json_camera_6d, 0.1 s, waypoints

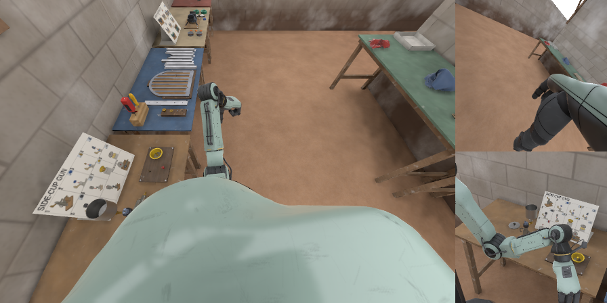R 10 -200 852, 0 49 87, 79 -53 30, 68, tips 20 -3 149, 20 114 150, 8 53 90, -13 48 79. Base. Camera 942, 0 -49 -87
{"arm": {"position": [0.010, -0.200, 0.852], "rotation": [-0.608, -0.689, 0.393, 0.794, -0.529, 0.300], "gripper": 0.068, "thumb": [0.020, -0.003, 0.149], "index": [0.020, 0.114, 0.150], "middle": [0.008, 0.053, 0.090], "ring": [-0.013, 0.048, 0.079]}, "base": [0.000, 0.000, 0.000]}

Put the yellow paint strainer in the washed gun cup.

{"arm": {"position": [-0.033, -0.183, 0.865], "rotation": [-0.702, -0.619, 0.353, 0.712, -0.611, 0.346], "gripper": 0.054, "thumb": [0.020, 0.008, 0.149], "index": [0.020, 0.104, 0.150], "middle": [0.008, 0.053, 0.089], "ring": [-0.013, 0.049, 0.079]}, "base": [0.000, 0.000, 0.000]}
